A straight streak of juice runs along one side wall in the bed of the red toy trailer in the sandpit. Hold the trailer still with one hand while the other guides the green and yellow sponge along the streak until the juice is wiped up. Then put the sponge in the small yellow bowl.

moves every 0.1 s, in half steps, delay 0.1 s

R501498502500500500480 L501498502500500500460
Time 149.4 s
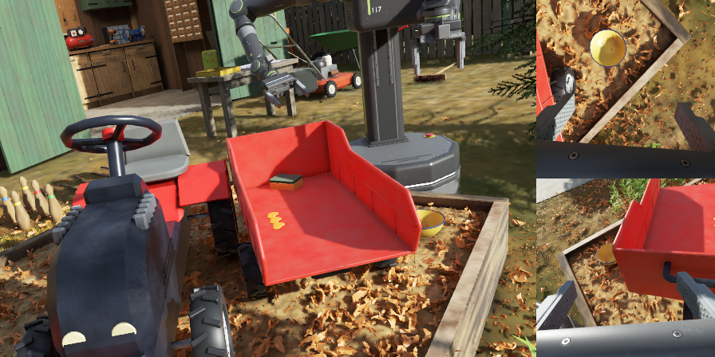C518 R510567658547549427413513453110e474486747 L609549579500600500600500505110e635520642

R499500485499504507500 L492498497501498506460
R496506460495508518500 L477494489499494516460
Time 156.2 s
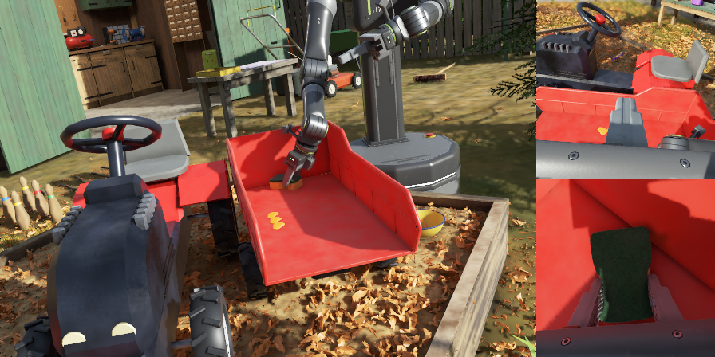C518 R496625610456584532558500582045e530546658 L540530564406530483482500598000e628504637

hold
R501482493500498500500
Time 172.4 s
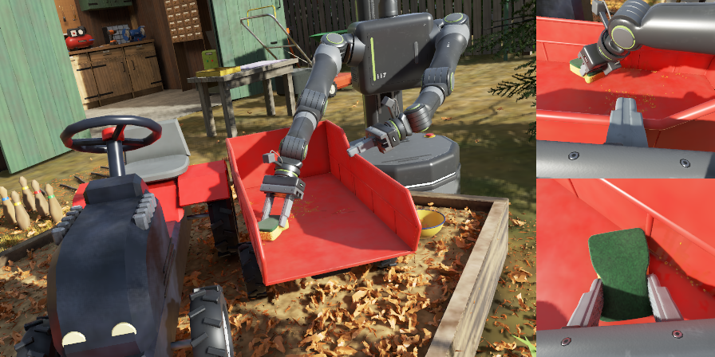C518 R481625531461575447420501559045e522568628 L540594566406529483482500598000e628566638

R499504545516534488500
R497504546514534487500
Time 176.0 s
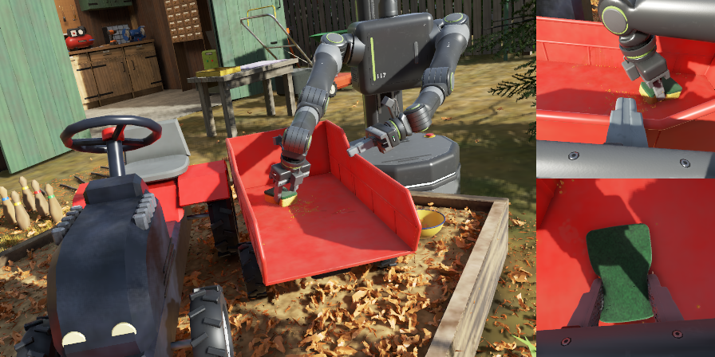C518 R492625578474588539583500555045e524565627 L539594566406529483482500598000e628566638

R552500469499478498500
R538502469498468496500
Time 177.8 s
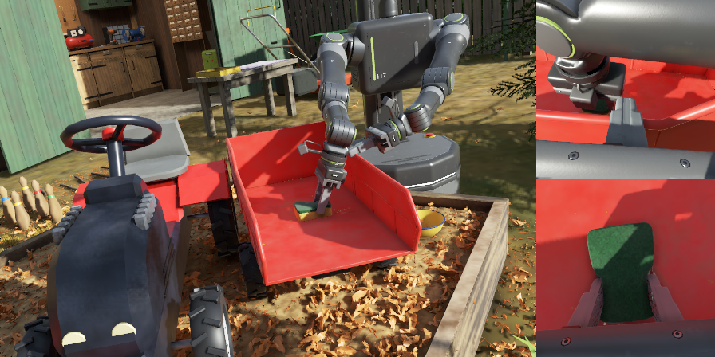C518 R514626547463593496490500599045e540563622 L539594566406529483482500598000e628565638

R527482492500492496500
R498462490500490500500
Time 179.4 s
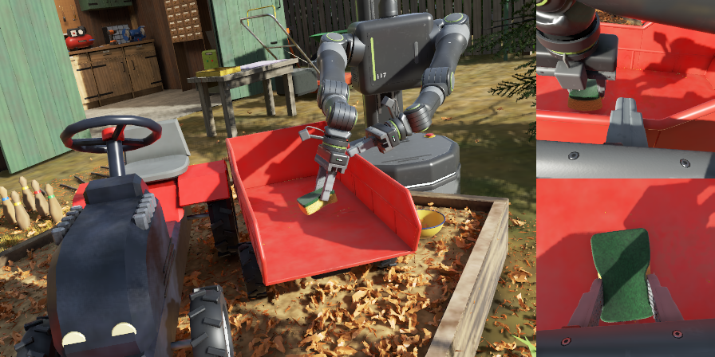C518 R515615543464593492479501598045e540561621 L539594566406529483482500598000e628565638

R523454493501490506500 L517484503
R538428491498484510500 L536470501503502501500
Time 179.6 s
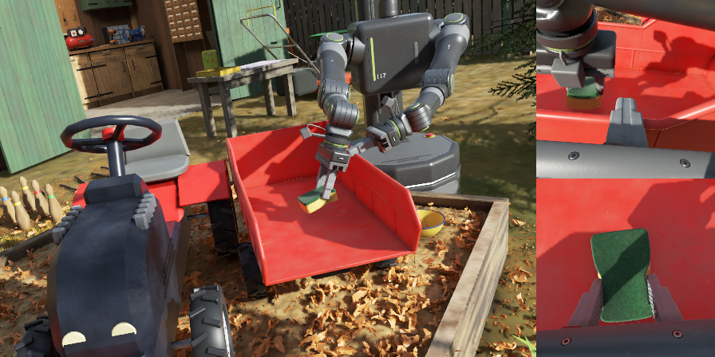C518 R517612542463592492477499597045e540561621 L540594566406530483482500598000e628567639

R547414491497478512500 L553462499504506503500
R554410492495476513500 L575466500507506506500
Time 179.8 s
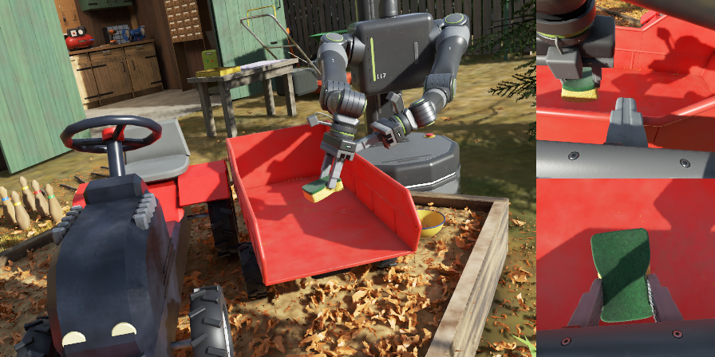C518 R521604541460591488470500595045e542562621 L544591566406529484483499599000e630571640

R560412496493474512500 L594468502510506506540
R571422500491470509500 L602474505510504502540
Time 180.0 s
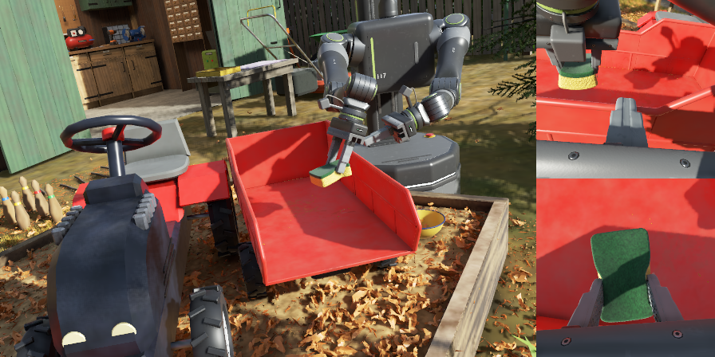C518 R527594540457588482461500592045e544563621 L554587566405528487485495599000e634575640

R581434504492466506500 L602476509507502501540
R589456511494460505500 L603480511505498497540
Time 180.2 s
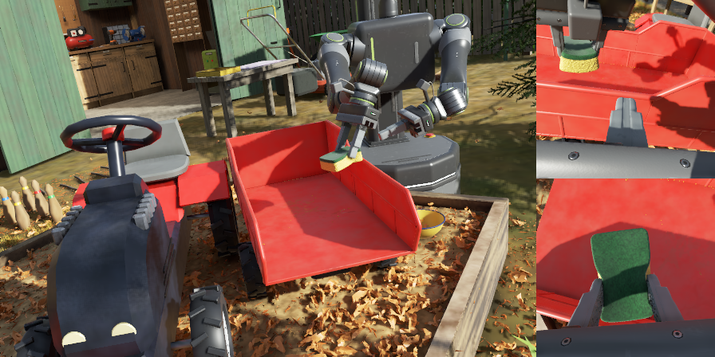C518 R535586540457586473450502587045e548565622 L565584566405528489486492599000e640580640

R594478517495456503500 L603482513505492496540
R594498522496454500500 L602482514502488495540
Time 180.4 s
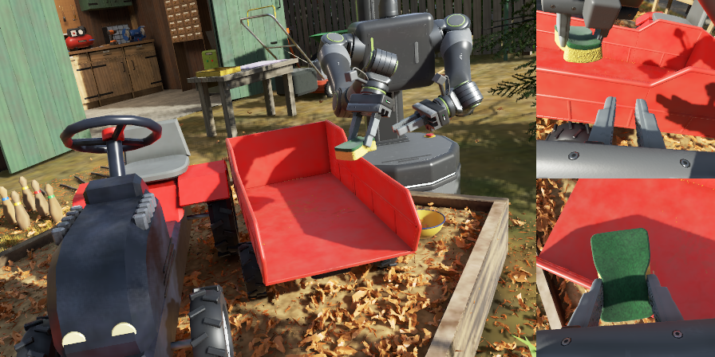C518 R546582542461585465437503577045e552569623 L576583567405530488484490598028e646585642

R592512527496454497500 L603484516500486491540
R589530533498454496500 L602484518499482489531
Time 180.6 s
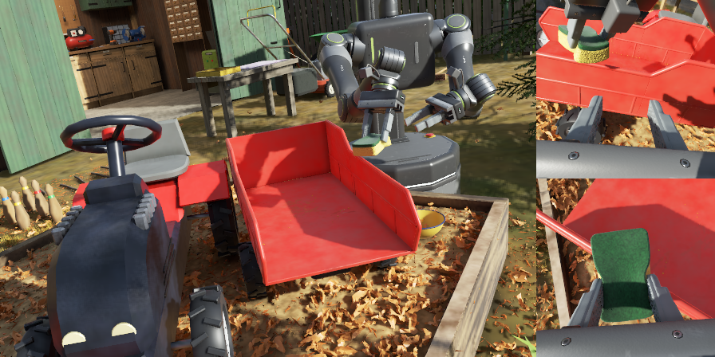C518 R556582544468584457424504565045e556574626 L587581569407532483479490597057e652590644

R582546538500456496500 L602484518498480487500
R572562544504462494500 L602486518498476486500
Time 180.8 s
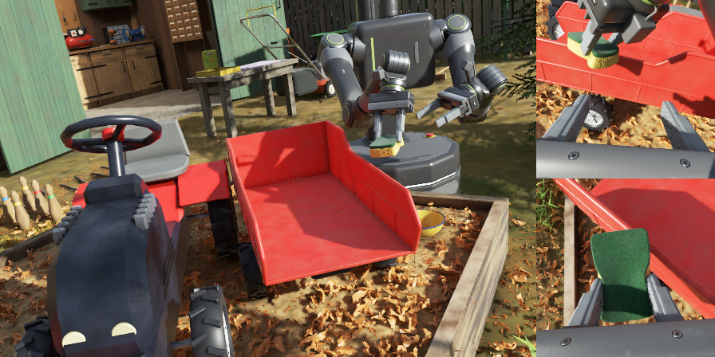C518 R565586548477585452414506551045e560581630 L599579571410536476471491595080e658594647

R558574548508468494500 L602486518498474486500
R547584548510472493500 L590488517497474488500
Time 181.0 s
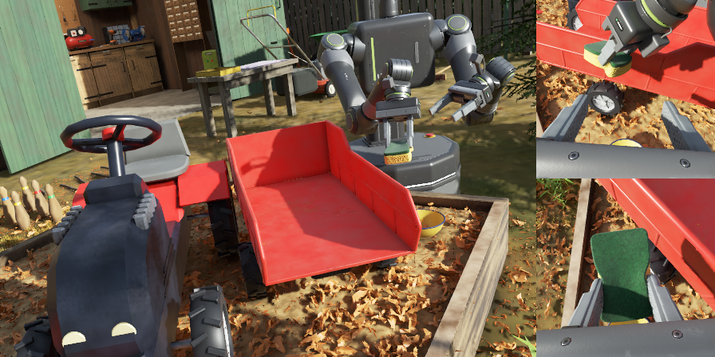C518 R573594553486586451408507538045e563587635 L610578573415541467462494592080e664597649

R544586550510474493500 L574490516498478490500
R538588553510478493500 L554492512497484493500
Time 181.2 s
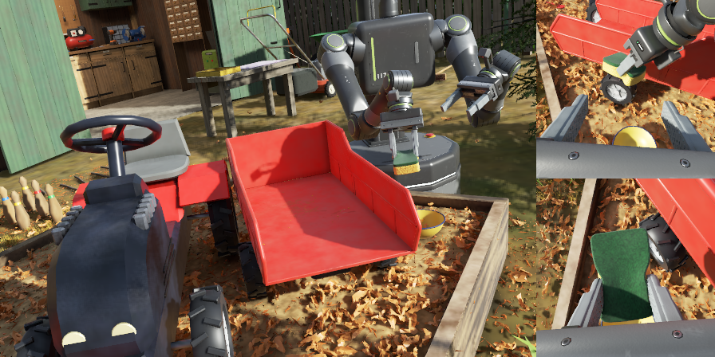C518 R578603558493588453405508529045e565594641 L619577575420544459453497588080e671600652

R536586552512480492500 L537494507497488493500
R532588553512480492500 L520496504
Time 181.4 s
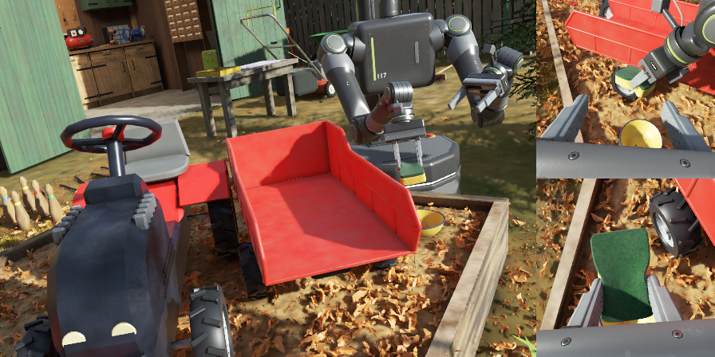C518 R582613564499590456403509521045e567599648 L625576576424546454448499585080e675601654

R532586553510482493500 L505498502500498500500
R530586554510484493500
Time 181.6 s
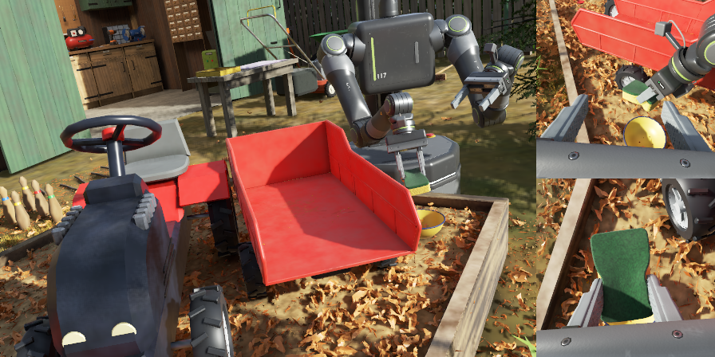C518 R585623570505592460402511514045e569604654 L626576577425547453447500585080e676601654

R528584555509484491500
R523574549507486492500
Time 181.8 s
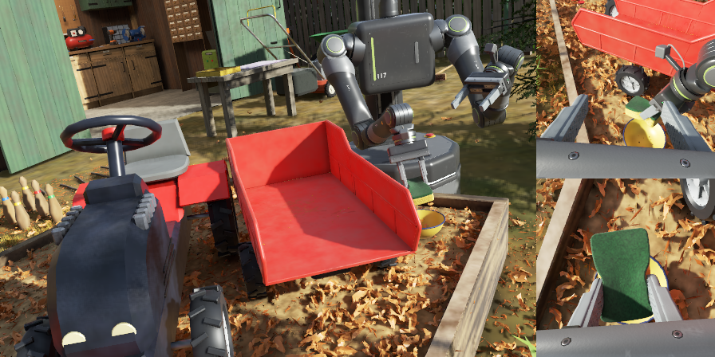C518 R589632576509593464401513509045e571607660 L626576577425547453446500584080e676601654

R519558540506490495500
R514540529505492496500
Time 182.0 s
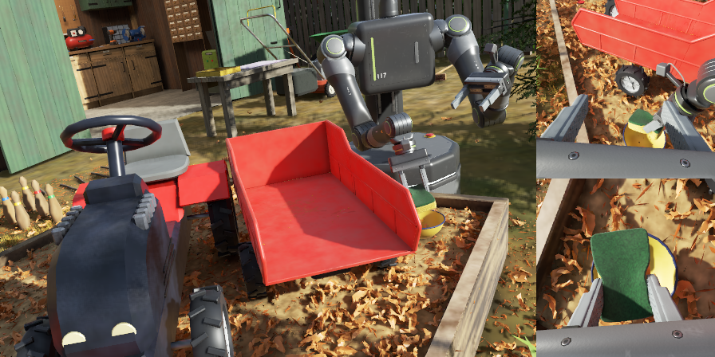C518 R591640581514593467401516504045e571610666 L626576577425547453446500584080e676601654

R510528522503494496500
R506514513
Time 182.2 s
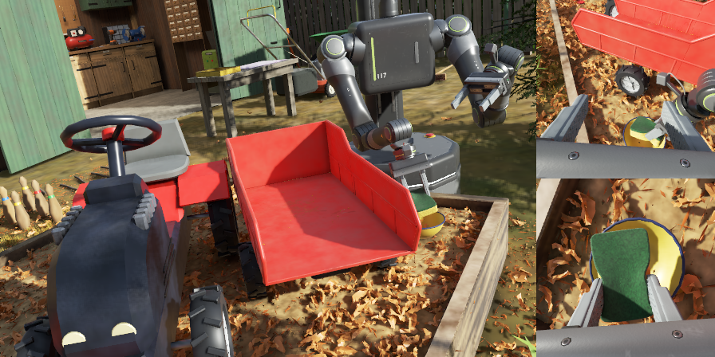C518 R593644584516594469402517502045e572612670 L626576577425546453446500584080e676601654

R502502504502500499500
hold
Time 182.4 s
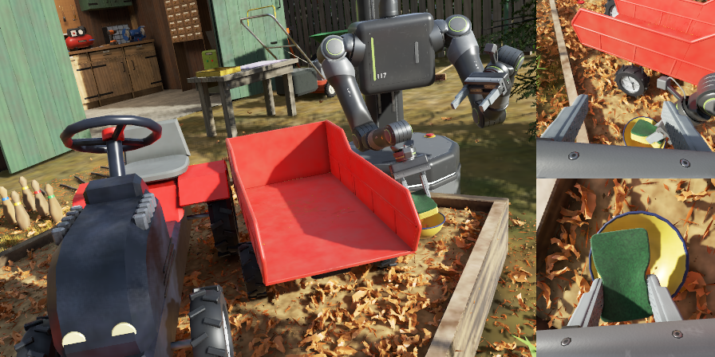C518 R593645585516594470402518501045e572612671 L626576577425546453446500584080e676601654

hold
hold
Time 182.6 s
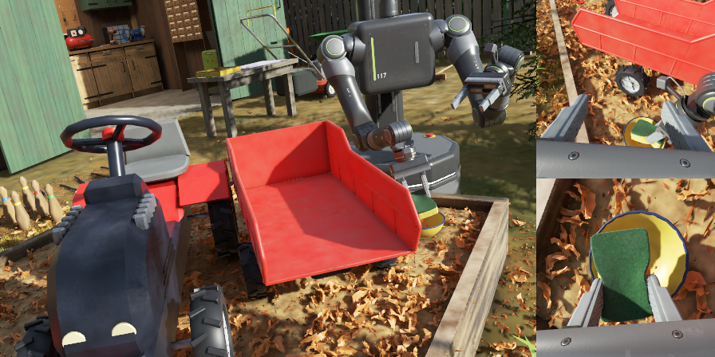C518 R593645585516594470402518502045e572612671 L626576577425546453446500584080e676601654

hold
L499496503
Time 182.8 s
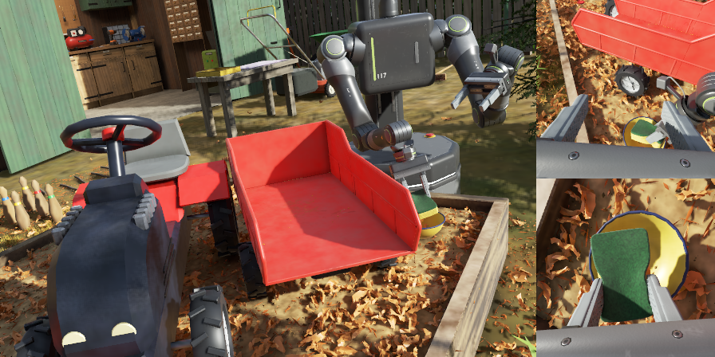C518 R593645585516594470402518502045e572612671 L626576577425546453446500584080e676601654

R499498498
hold
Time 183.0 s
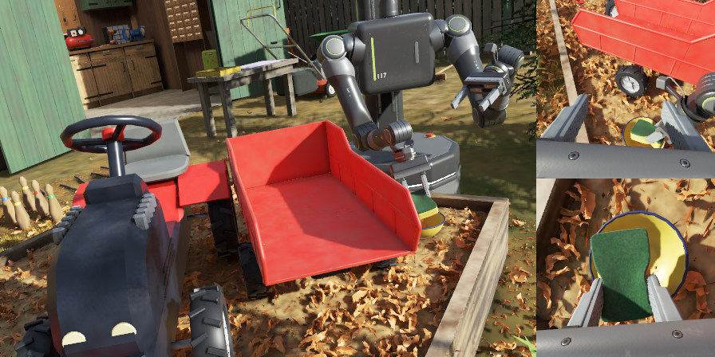C518 R593645585516594470402518502045e572612671 L626576577425546453446500584080e676601654

hold
hold
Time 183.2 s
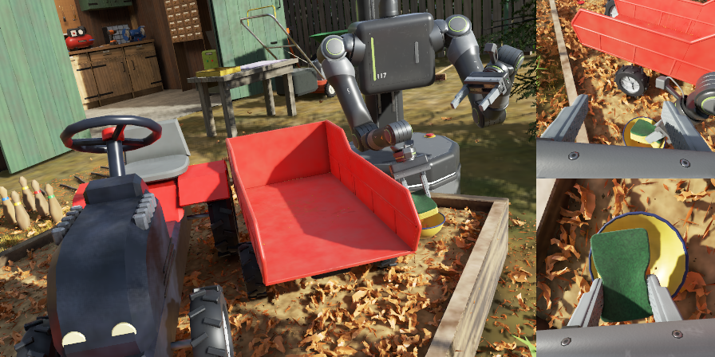C518 R593645584516594470402518502045e572612670 L626576577425546453446500584080e676601654

R500512500
R500526500
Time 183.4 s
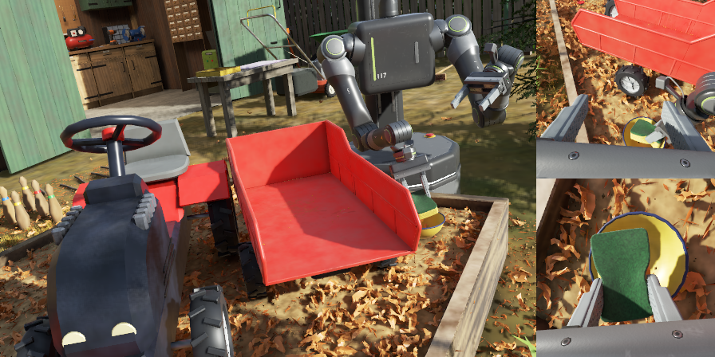C518 R593646584516594470402518502045e572612670 L626576577425546453446500584080e676601654

R498540501
R499548503
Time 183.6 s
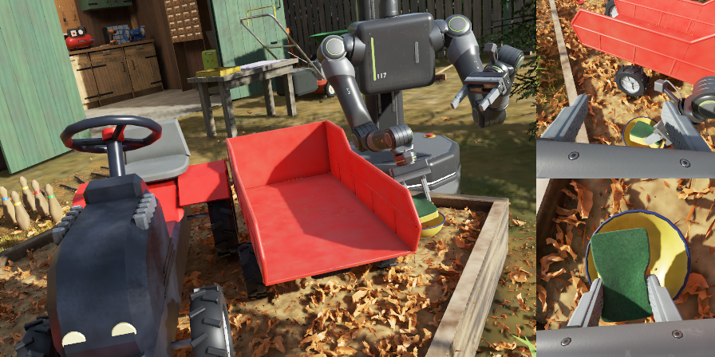C518 R593649584516594470402518502045e572612671 L626576577425546453446500584080e676601654

R499542503
R500530500
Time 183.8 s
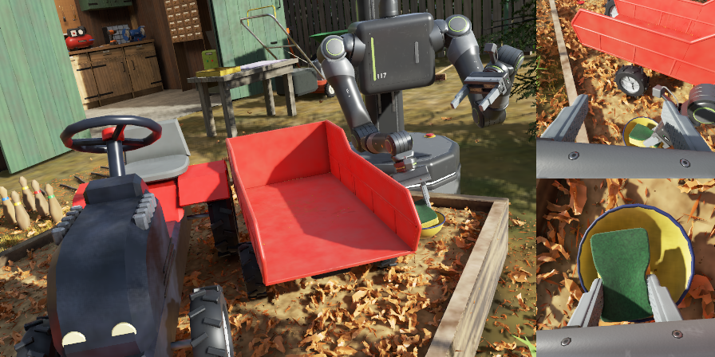C518 R593655584516594470402518502045e571613672 L626576577425546453446500584080e676601654

R500518500
R500510500498500501531
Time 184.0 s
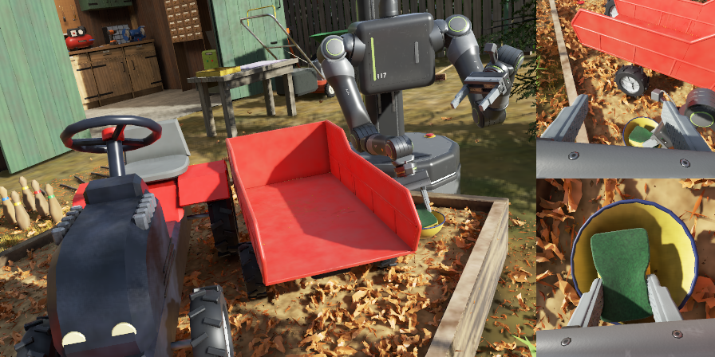C518 R593658584516594470402518502045e571613672 L626576577425546453446500584080e676601654

R498504501
hold
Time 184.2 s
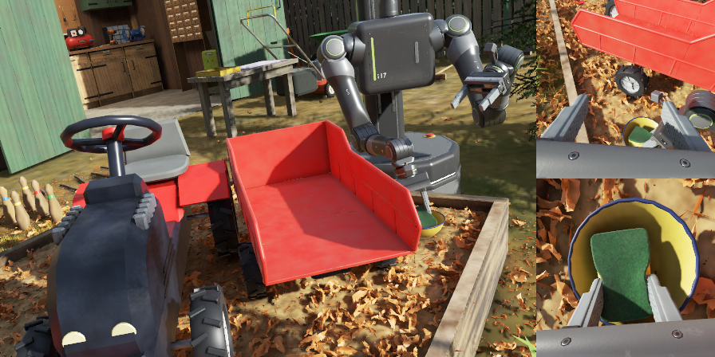C518 R593659584516594470402517501045e571613672 L626576577425546453446500584080e676601654

hold
hold
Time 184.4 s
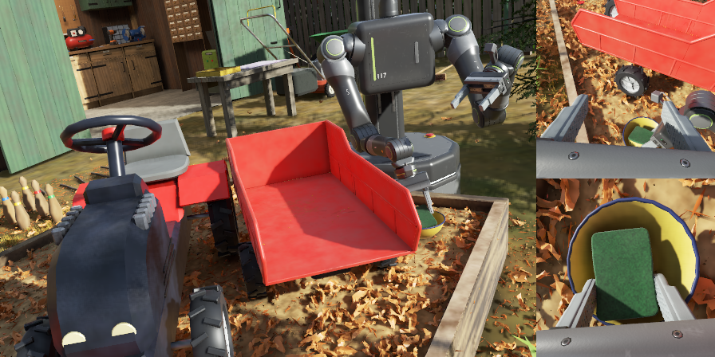C518 R593659584516594470402517501067e571613673 L626576577425546453446500584080e676601654

hold
hold
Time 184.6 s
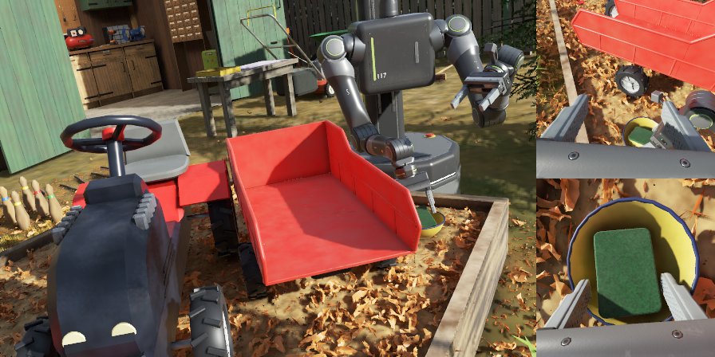C518 R593659584516594470402517501076e571613673 L626576577425546453446500584080e676601654

hold
R498478505
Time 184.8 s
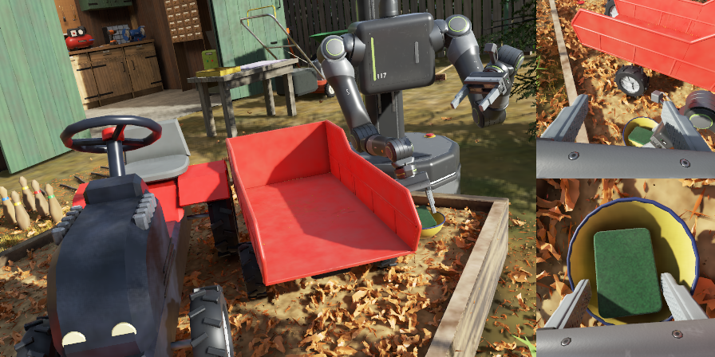C518 R593659584516594470402517501076e571613673 L626576577425546453446500584080e676601654

R496452511
R494426507
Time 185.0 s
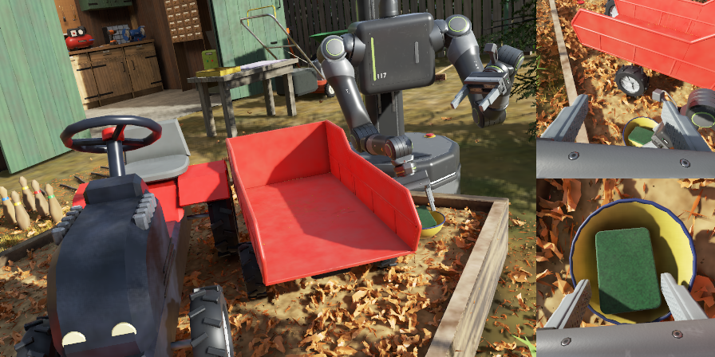C518 R592656585516594470402517501076e571613673 L626576577425546453446500584080e676601654

R494408501
R494396496
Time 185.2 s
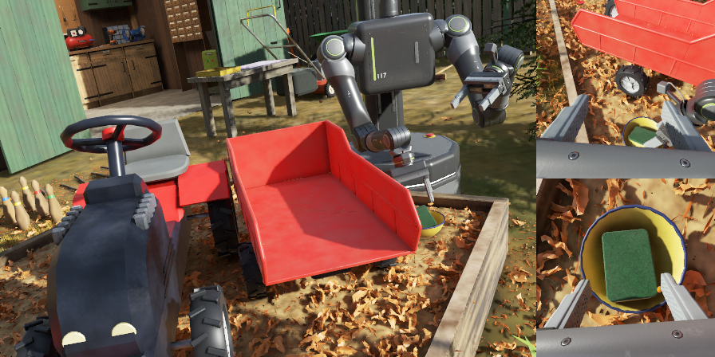C518 R592647586516594469402517501076e572613673 L626576577425546453446500584080e676601654

R493400494
R495418494
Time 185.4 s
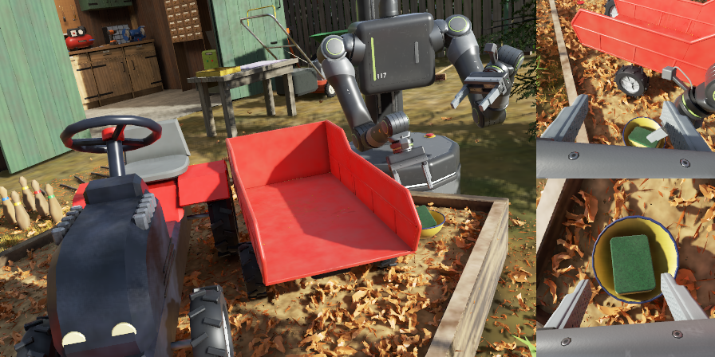C518 R591636585516594469402517501076e572612670 L626576577425546453446500584080e676601654

R496442497
R497470499
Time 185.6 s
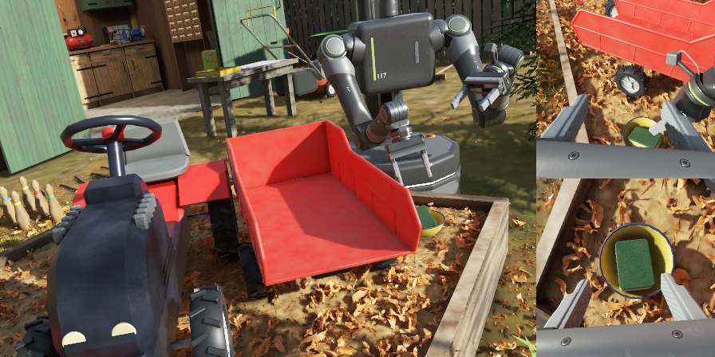C518 R591628584516594469402517501076e571610666 L626576577425546453446500584080e676601654

hold
R500498500
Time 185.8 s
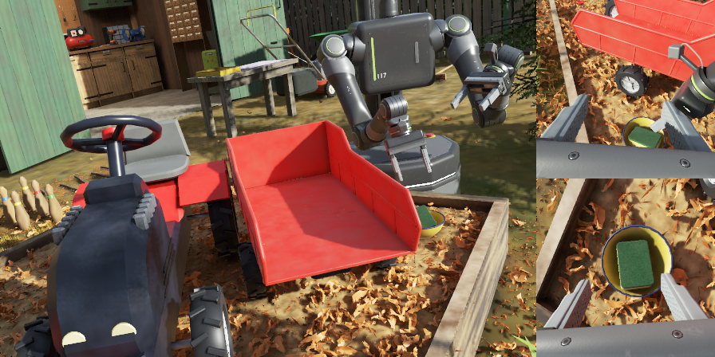C518 R590625584516594470402517501076e571609664 L626576577425546453446500584080e676601654

hold
hold
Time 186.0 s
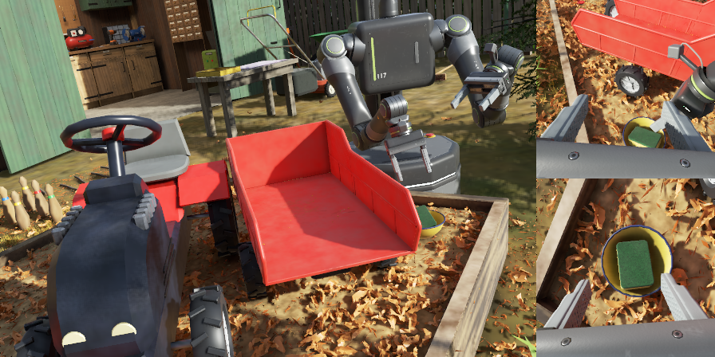C518 R590625584516594470402517501076e571609664 L626576577425546453446500584080e676601654

hold
hold
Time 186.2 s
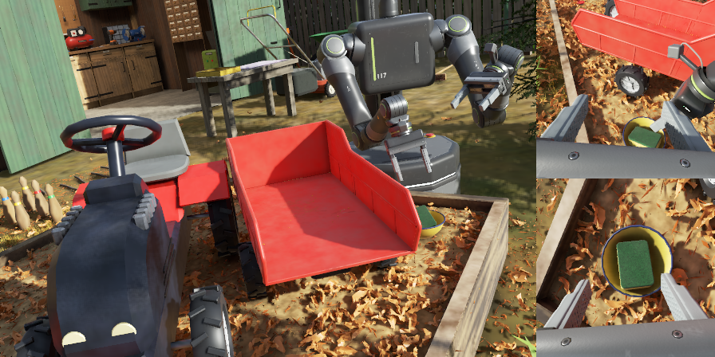C518 R590625584516594470402517501076e571609664 L626576577425546453446500584080e676601654

hold
hold
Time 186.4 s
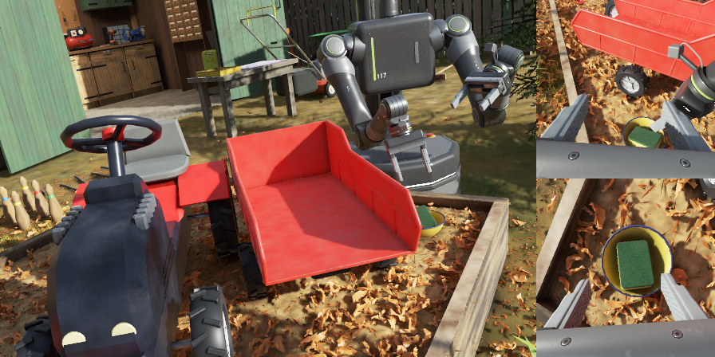C518 R590625584516594470402517501076e571609664 L626576577425546453446500584080e676601654

hold
hold
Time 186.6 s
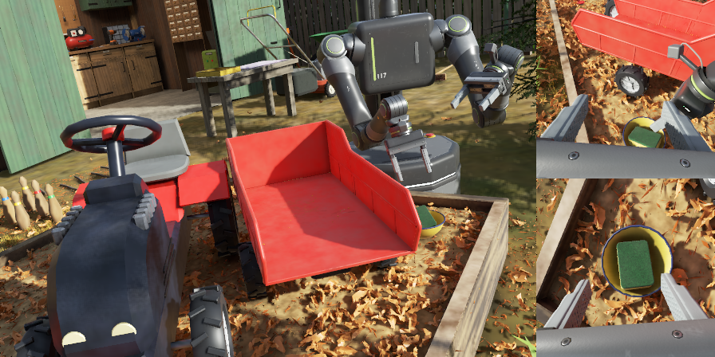C518 R590625584516594470402517501076e571609664 L626576577425546453446500584080e676601654

hold
hold
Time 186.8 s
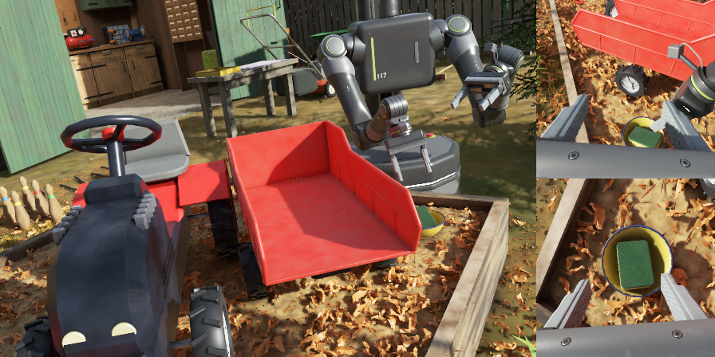C518 R590625584516594470402517501076e571609664 L626576577425546453446500584080e676601654

hold
hold
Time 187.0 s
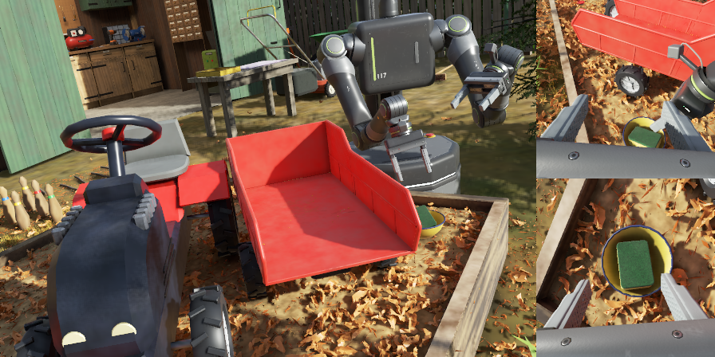C518 R590625584516594470402517501076e571609664 L626576577425546453446500584080e676601654

hold
hold
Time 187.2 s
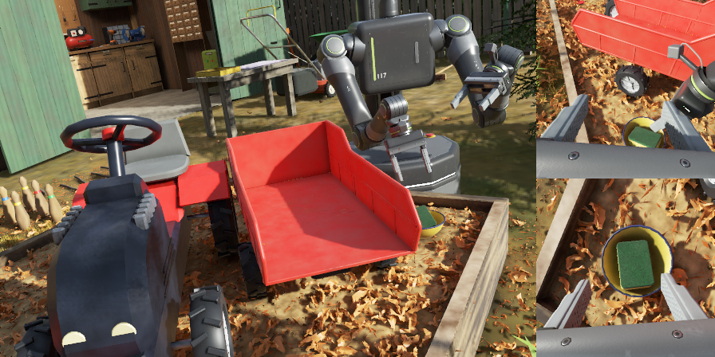C518 R590625584516594470402517501076e571609664 L626576577425546453446500584080e676601654

done
